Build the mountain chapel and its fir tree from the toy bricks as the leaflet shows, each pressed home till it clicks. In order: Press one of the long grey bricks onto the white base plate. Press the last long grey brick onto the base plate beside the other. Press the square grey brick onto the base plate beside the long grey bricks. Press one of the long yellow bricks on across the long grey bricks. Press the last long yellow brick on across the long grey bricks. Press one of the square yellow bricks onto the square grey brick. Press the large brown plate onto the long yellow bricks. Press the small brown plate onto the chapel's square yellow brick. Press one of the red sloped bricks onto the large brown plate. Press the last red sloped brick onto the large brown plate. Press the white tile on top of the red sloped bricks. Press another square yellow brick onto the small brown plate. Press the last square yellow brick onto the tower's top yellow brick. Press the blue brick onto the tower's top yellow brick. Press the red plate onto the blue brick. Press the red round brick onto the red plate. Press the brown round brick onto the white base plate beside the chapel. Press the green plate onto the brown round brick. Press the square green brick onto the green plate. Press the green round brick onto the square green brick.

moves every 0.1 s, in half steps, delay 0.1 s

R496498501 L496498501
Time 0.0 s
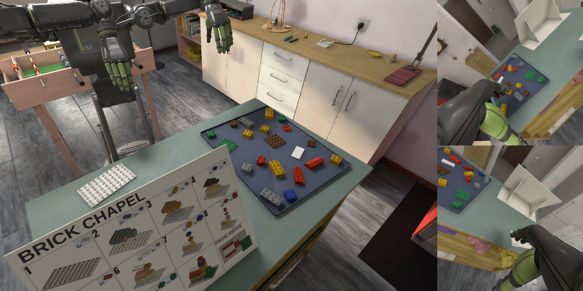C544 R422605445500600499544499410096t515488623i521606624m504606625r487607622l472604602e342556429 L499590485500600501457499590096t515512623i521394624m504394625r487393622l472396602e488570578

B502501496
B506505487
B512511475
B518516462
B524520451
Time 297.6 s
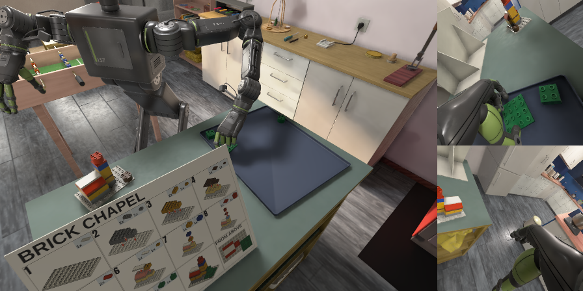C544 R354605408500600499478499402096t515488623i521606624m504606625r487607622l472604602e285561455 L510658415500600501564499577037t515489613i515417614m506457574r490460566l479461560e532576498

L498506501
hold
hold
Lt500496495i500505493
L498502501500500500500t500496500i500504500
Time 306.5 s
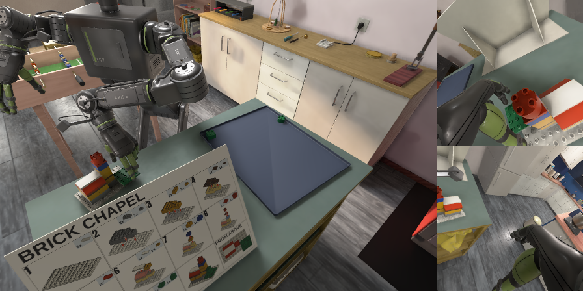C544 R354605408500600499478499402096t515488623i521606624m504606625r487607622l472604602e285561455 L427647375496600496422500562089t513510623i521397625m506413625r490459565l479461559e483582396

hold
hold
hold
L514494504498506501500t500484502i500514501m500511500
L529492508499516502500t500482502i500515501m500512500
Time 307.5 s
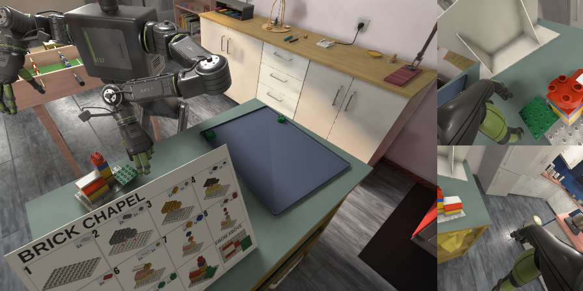C544 R354605408500600499478499402096t515488623i521606624m504606625r487607622l472604602e285561455 L439645377493600495439500579061t515490624i523416625m506413625r490460566l479461560e502580405

L560496514497536503500t500497500i500504500m500505500e589492587
L559496517497536505500m500505500
L559496517497538505500t500501500i500501500m500501500
L557498517499538502500t500493499i500504500m500505499r500500499l500500499
L553498520499536502500t500499500i501500500m500501500r499500500l501500500
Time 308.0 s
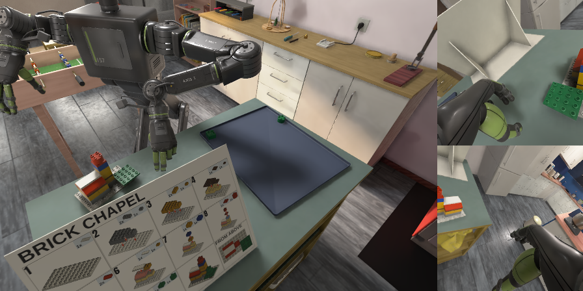C544 R354605408500600500478499402096t515488623i521606624m504606625r487607622l472604602e285561455 L455645381487599496470500596045t515483624i523424625m506423625r490460566l479461560e526580431

L550496523499536504500t500492499i500504499m500504499r500500499l500500499
L549496528499536504500t500502500i500499500m500499500r500500501l500500501
L548496530499536504500
L545498533499538504500
L541498534499538502500
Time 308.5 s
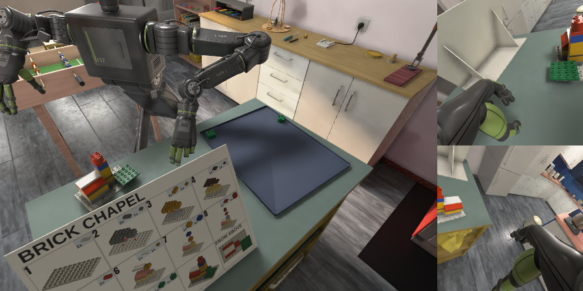C544 R354605408500600500478499402096t515488623i521606624m504606625r487607622l472604602e285561455 L470645388483599501504499600040t515480624i523425625m506425625r490460566l478461560e536583462

L537498537501536502500
L536498540501536502500e497498563
L533498543501538504500e494502554
L529498546501538504500
L528498548501538502500
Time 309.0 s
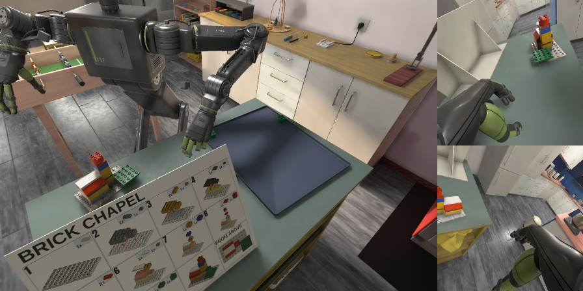C544 R354605408500600499478499402096t515488623i521606624m504606625r487607622l472604602e285561455 L480645398481598508538500592042t515482624i523425625m506425625r490460566l478461560e536582481

L525498553502538501500
L521496554503538503500
L521498554503538503500
L521500554503536503500e492512525
L521502552503536503500e493514521
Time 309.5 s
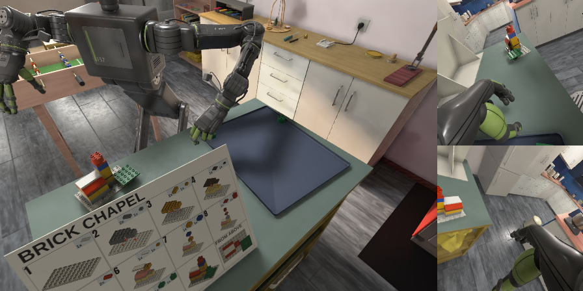C544 R354605408500600499478499402096t515488623i521606624m504606625r487607622l472604602e285561455 L488644413482597516568500573042t515482624i523425625m506425625r490460566l478461560e534583491

L518504551504534501500e496508514
L518508549504532501500
L517512545504530501500
L512518536502524501500
L509522525502516499500
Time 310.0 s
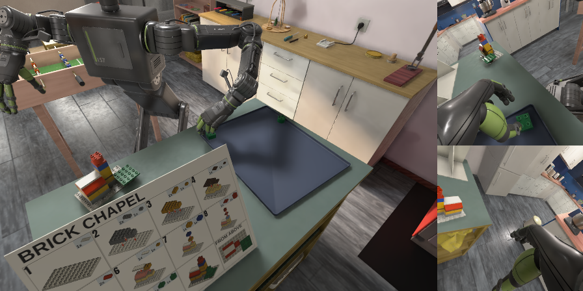C544 R354605408500600499478499402096t515488623i521606624m504606625r487607622l472604602e285561455 L494646427486596524587501549042t515482624i523425625m506425625r490460566l478461560e533585496

L503514512502508499500
L499504502502504499500
L498498501
hold
hold
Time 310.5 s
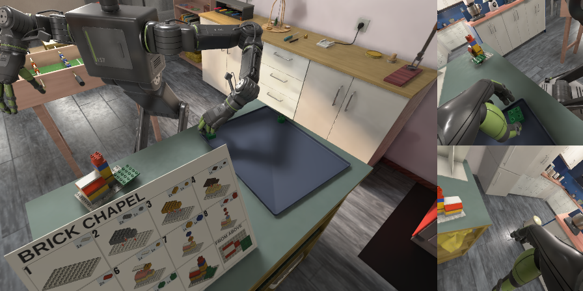C544 R354605408500600499478499402096t515488623i521606624m504606625r487607622l472604602e285561455 L495650430488596527591500541042t515482624i523425625m506425625r490460566l478461560e533585495

hold
L498498499
L496498499
hold
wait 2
L498508501
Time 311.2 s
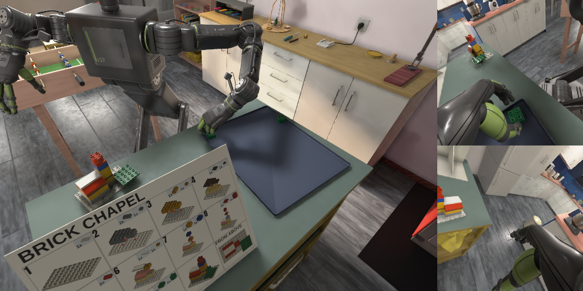C544 R354605408500600499478499402096t515488623i521606624m504606625r487607622l472604602e285561455 L495650430488596527591500542042t515482624i523425625m506425625r490460566l478461560e533585495

L500518500
L500522500
L498520499t500495500i500505500m500504500
L498512499
L498504501i500505500m500504500
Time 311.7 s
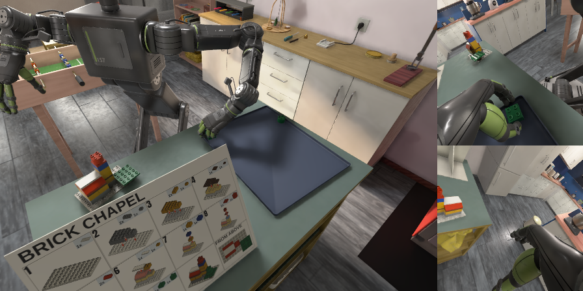C544 R354605408500600499478499402096t515488623i521606624m504606625r487607622l472604602e285561455 L495655430488596527591500542038t515480624i523427625m506427625r490460566l478461560e533585494

Lt500497500i500505500m500504501
L498500501t500497500i500504500m500504501
Lt500497500
Lt500501500i500501500m500501500
Lt501487497i499507498m500506497r500500498l501500498
Lt502474492i498513496m499512495r500500497l501500497
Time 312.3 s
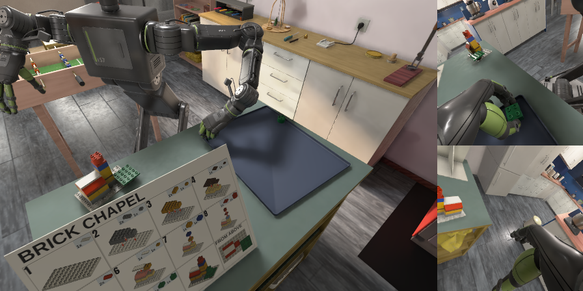C544 R354605408500600499478499402096t515488623i521606624m504606625r487607622l472604602e285561455 L495655430488596527591500542030t515477624i524432626m506432626r490460566l478461560e533585493

L498494501t503470490i498515496m499513495
L498472501t503473491i499514496r500500497l501500497
L493448498r500500497e496500516
L474440482500496500500t502477493m500512496l501500497
L452446462500490500500t502480494i498512496m500510496r500500497
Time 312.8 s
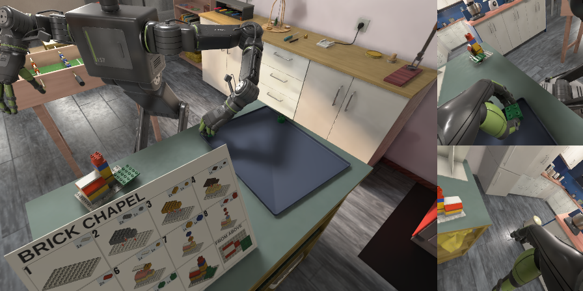C544 R354605408500600499478499402096t515488623i521606624m504606625r487607622l472604602e285561455 L495650429488596526591500542026t515474624i524433625m506433625r490460562l479461556e533585495

L433464446500486500500t501483495i498510497m500509497l500500498
L423478439500484500500t501485497i499508498m500507498r500500497l500500498
L420488435500484500500t501487497i499507498m500506498l500499498
L420492435501484502500t501487497r499499498
L422494437499484502500t501488497m499505498l500499499e503500414
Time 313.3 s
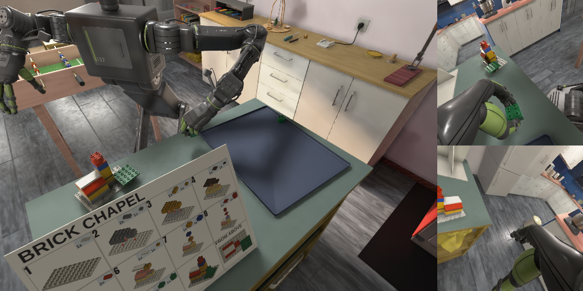C544 R354605408500600499478499402096t515488623i521606624m504606625r487607622l472604602e285561455 L477641415485596525585499553027t515475624i524434625m507433625r491460558l479461553e536583480

L422496437498484501500t501489497i499506498l500499499
L420496437498482501500t501488497r500499499
L420494437498482501500t501486497i499507499m500506498l500499499
L420494435498482501500t502482495i499509498m500508497r500498499
L420496435500482500500t502480495i499510498m500509497
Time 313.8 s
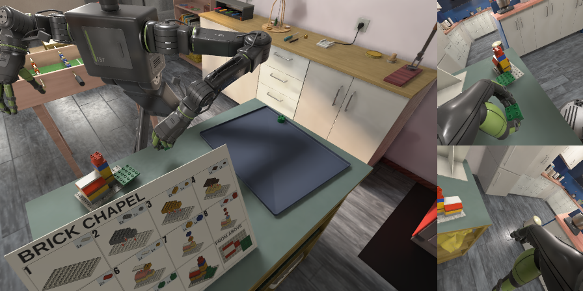C544 R354605408499600499478499402096t515488623i521606624m504606625r487607622l472604602e285561455 L455640397481596522576500565027t515475624i523433625m506433625r490459557l479459551e535581455

L422498437500484500500i499511497l500499500
L423498439498484501500t501482495
L428504443498484501500t501483495i499510497
L438514451498486501500t501485496i499509498m500508498
L460524468498490501500t501486497m500507498
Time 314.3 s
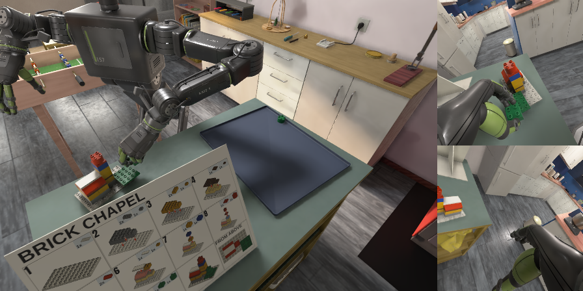C544 R354605408500600500478499402096t515488623i521606624m504606625r487607622l472604602e285561455 L434641379478596519565500576026t515475624i523434625m506433625r490457556l478458551e524580428

L479528483498494501500i499508498
L493518496t501487497i499507498m499506498
Lt501488497
Lt501489497i499506498m500505498
Lt501490498
